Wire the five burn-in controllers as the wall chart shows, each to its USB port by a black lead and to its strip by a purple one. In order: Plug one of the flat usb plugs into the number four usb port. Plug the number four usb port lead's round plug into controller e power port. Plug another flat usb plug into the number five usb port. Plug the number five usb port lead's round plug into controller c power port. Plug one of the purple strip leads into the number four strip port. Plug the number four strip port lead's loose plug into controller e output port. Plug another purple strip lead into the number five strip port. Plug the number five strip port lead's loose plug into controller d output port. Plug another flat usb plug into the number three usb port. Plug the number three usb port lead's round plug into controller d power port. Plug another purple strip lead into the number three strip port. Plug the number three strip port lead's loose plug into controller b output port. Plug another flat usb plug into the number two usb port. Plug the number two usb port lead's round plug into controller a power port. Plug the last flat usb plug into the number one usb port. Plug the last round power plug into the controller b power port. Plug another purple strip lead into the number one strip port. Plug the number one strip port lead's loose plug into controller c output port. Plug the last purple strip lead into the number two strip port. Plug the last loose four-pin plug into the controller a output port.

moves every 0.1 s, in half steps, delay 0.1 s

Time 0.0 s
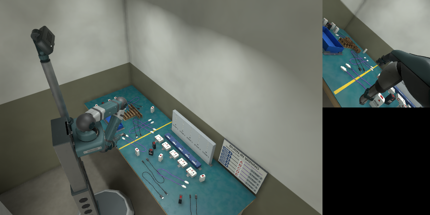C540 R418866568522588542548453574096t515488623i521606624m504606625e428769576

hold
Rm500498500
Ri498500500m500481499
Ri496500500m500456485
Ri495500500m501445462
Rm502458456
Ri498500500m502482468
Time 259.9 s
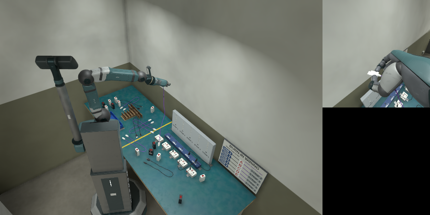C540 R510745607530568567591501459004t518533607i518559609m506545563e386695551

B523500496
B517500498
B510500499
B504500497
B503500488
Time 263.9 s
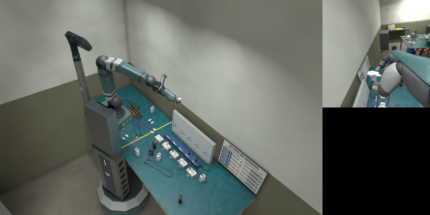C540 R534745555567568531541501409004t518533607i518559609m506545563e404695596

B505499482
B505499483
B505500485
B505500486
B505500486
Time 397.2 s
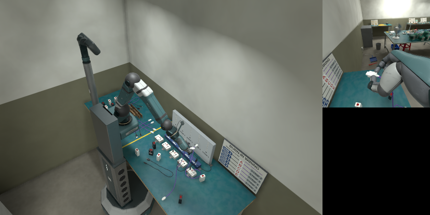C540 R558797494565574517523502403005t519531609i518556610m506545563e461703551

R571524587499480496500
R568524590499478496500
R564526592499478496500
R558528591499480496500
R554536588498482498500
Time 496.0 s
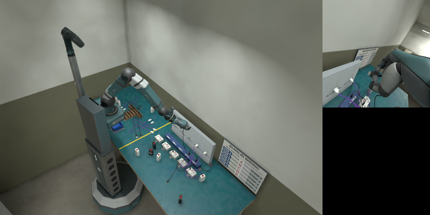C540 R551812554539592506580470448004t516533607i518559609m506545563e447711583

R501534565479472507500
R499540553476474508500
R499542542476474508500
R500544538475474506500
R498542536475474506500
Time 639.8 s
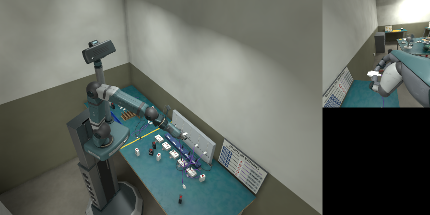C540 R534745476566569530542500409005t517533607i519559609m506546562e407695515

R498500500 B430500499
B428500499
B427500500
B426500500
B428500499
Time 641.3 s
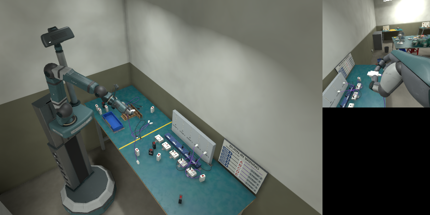C540 R455744526566569530541499409005t517533607i519559609m506546562e326695567

B496500503
B497500511
B494500524
R497498504 B491500538
Rt502512494m500499501 B487499550
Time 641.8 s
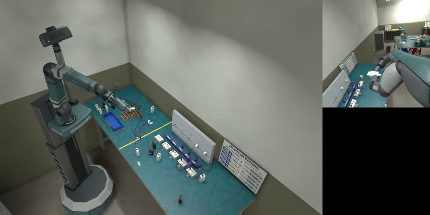C540 R456745536564569534547500412005t517533607i519559609m506546562e324695570

R500500502 B485499560
B482499567
R498498502 B481499573
R498498502 B480499577
B479498579
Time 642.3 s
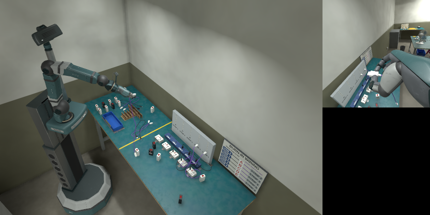C540 R453745578554569549567500426004t517533607i519559609m506545563e317695577

B479498579
B480498575
B482499569
R500500498500500500500 B483499562
B486499554
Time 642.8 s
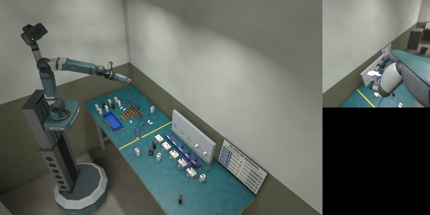C540 R439745620539569561584500447004t517533607i519559609m506545563e307695584

B489499544
R502500498 B492499531
B495500518
B500500508
R502500498 B508500507
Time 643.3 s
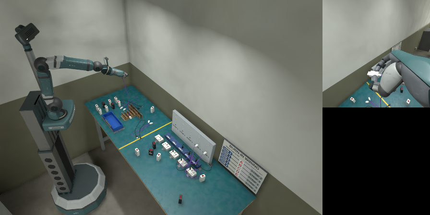C540 R430745634533569565589499455004t517533607i519559609m506545563e304695585

B519500514
B531500525
R506504503 B541501534
R504502503 B550502542
B557502547
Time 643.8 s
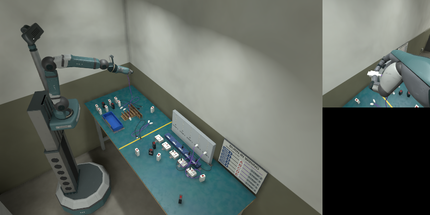C540 R442745650527569568593499464004t517533607i519559609m506545563e320695589

B564503550
R504502503 B568503553
B570503554
B568503553
B566503553
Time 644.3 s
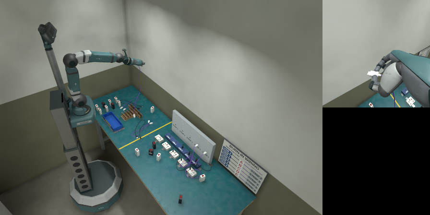C540 R461745685513569571598500482004t517533607i519559609m506545563e353695603

B562503549
B556503544
B548502537
B538502528
R495496495 B528501520
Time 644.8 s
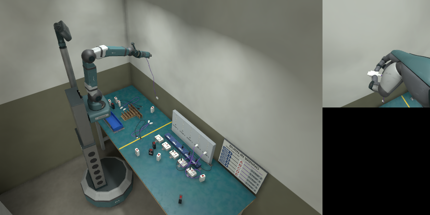C540 R471745716502569572600500497004t517533607i519559609m506545563e376695618

B516501512
R499498496
hold
hold
hold
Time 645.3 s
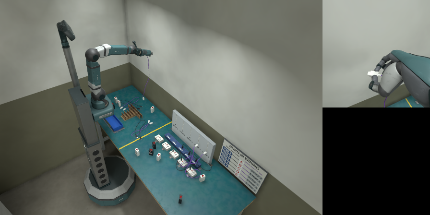C540 R471744719501569573600499499004t517533607i519559609m506545563e379695620

R504502501500500500500
hold
hold
hold
hold
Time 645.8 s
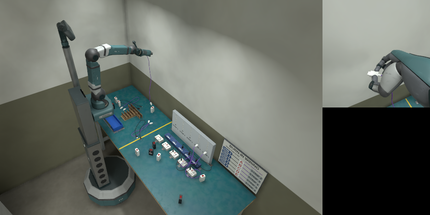C540 R472745719501569573600499499004t517533607i519559609m506545563e379695620

B500500500
hold
hold
hold
hold
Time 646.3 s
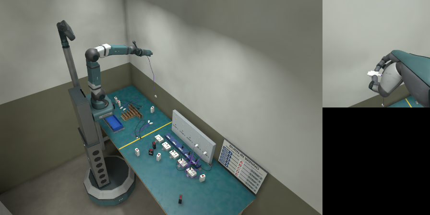C540 R472745720501569573600499499004t517533607i519559609m506545563e379695620

hold
hold
hold
hold
hold
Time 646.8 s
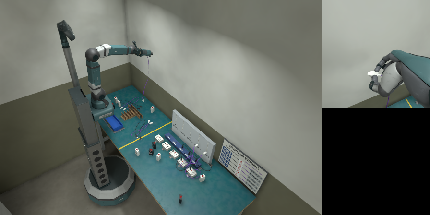C540 R472745720501569573600499499004t517533607i519559609m506545563e379695620

R509500493500502500500
R521500483500506500500
R538500468500510500500
R554502454500514500500
R567502440500518500500
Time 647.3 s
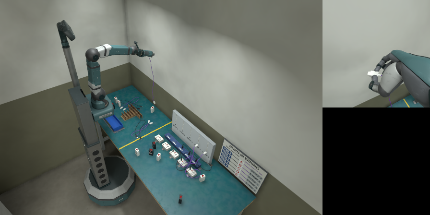C540 R479745714506569572600499492004t517533607i519559609m506545563e380695620

R575502427500522500500
R578502420500522500500t503516492i503482487
R577504415500522500500t503518490i503480485
R575504413500522500500t504521488i505478483
R574502411500522500500t503524485i505476480
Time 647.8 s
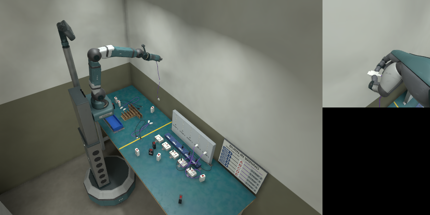C540 R498746694519569570596500473004t518533607i519559609m506545563e383695621

R572502410500522500500t504526483i506474478
R572502409500522500500t504527482i507473477
R570502406500522498500
R566504406500522498500
R559502402500522500500
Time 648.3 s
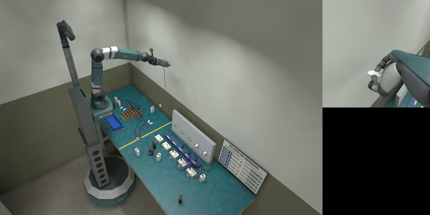C540 R516746672533568565590500455004t518533607i518559609m506545563e390696622

R553502397500522500500
R550502395498522500500
R544504394498520500500
R538502393500520500500
R534502390500522498500
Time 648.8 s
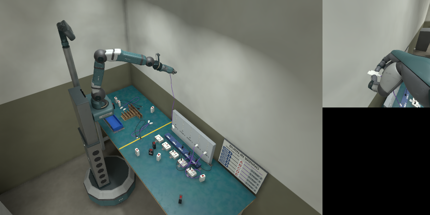C540 R529747646544568558580500440004t519533607i518559609m506545563e395697620

R530502389500522500500t503527481
R527502387500520500500
R523502386498520500500
R519504388498520500500
R515502387500520500500
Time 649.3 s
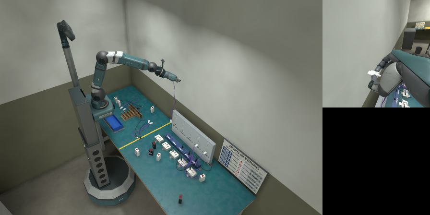C540 R536747617554568549568500426004t518533607i518559609m506545563e399698616

R511502386500520500500
R505502385500520500500
R501502385500520498500
R497502386500520498500
R494502388500520500500
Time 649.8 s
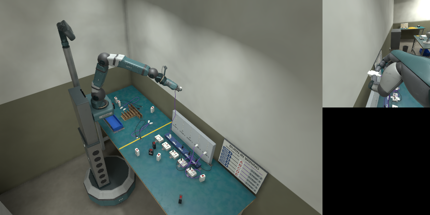C540 R537748588562568539553500415004t518533607i518559609m506545563e403699611

R490502387500520500500
R486502386498520500500
R482502388498518500500
R478502389500518500500
R474502390500520500500
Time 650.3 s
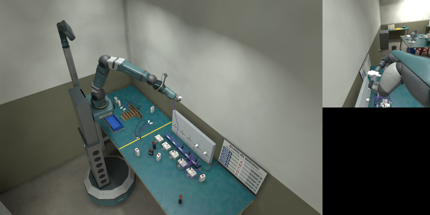C540 R534749560568568528538500408004t518533607i518559609m506545563e405700605

R469502392500520500500t501525483i506475479
R465502391500518500500t502527481i507473477
R463500393498518500500t501525483i506475479
R459502394498518500500t502527481i506473477
R454504395500520500500
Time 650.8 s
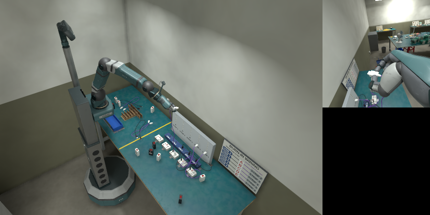C540 R525749532571568517522500403004t517533607i518559609m506545563e406702599

R452502397500520500500t503525483i506474478
R450500400500518500500t503523485i505475480m500500499
R447504406500518500500t503520487i505477482
R448504412500516500500t503518490i504480485
R455508430498514500500t502515492i503482487
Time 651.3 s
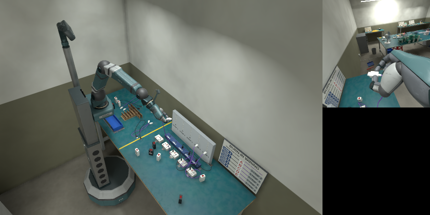C540 R513750507573568505506501400004t516533607i518559610m506545562e405704592

R466514448498510500500t502512493i503484489
R479520468
R490524486
R495528495500502500500
R496532497
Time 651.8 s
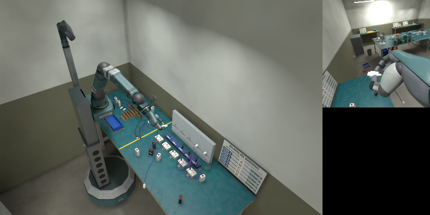C540 R508755500573568501502500400004t516533607i519559610m506545562e405705589

R500540500
R502554502
R505572507500498500500
R508586511
R515592517500496500500
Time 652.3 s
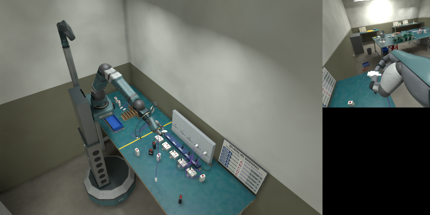C540 R509771501574568502502501400004t516533607i519559610m506545562e408707587

R522592524500494500500
R535580536500492500500
R547566548500488500500
R559548560500486500500
R567536570500484500500
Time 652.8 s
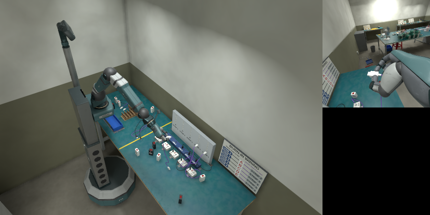C540 R519791512573568508511500401004t516533607i519559610m506545562e417712584

R572528577500482500500
R571526583500482500500
R567526584500482500500t502514493i502483488m500500501
R565526586500482500500t503517491i503481486
R563526587500482500500t502514493i502483488
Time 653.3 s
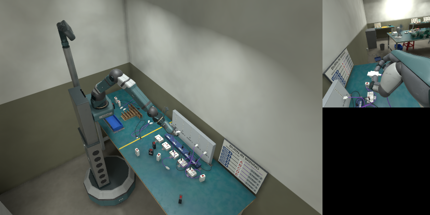C540 R537798532570568519526500403004t516533607i519559610m506545563e426717588

R560526591500482500500
R558526593500482500500
R555526594500482500500
R549530593500484500500
R546534591500484500500
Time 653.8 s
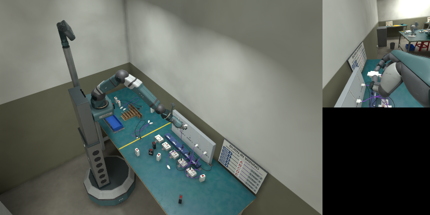C540 R552805556566569529541500409004t516533607i519559610m506545563e435723594

R541546582500486500500
R534562575498486500500t502512494i502484489
R528576563498488500500
R524588553500490500500
R517594543500492500500
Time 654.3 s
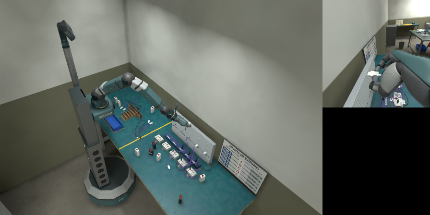C540 R560823574562570536551499414004t516533607i519559609m506545563e445733598

R509598534500494500500
R498600522500496500500
R490602511
R480604497500500500500
R478598488500502500500
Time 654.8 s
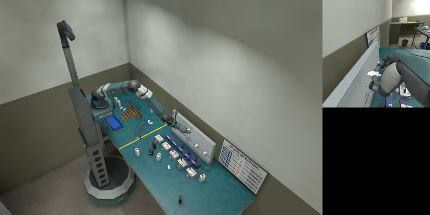C540 R559849579561570537553499415004t516533607i519559609m506545563e453749597

R483562491
R492522497
Rt503514492i503483488
Rt502513493i502484489
R500498498500500500500i503484489
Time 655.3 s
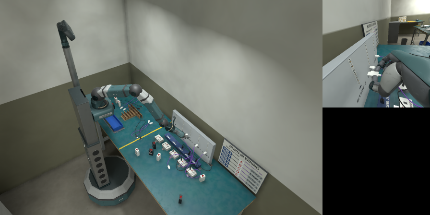C540 R557857578561570537553499415004t517533607i519559609m506545563e455754596

R496518497
R488554496
R487578496500502500500
R496574499500500500500
R507556505
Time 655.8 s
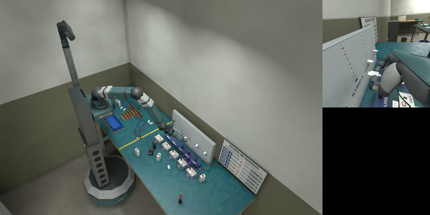C540 R556870578561570537552499415005t517532607i518559609m506545563e457764595

R516536513498496500500
R520522515
R516512511500498500500
R509506506
hold
